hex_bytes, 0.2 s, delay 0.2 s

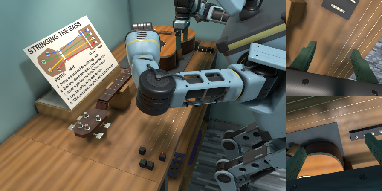R 158 483 1095, 0 100 0, -41 0 -91, 110. L -24 514 810, 0 100 1, 98 0 -19, 65. Base. Camera 676, -4 59 81, 100 8 0

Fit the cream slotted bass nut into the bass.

8008008008008008000008928358A97F48163AF686800800800
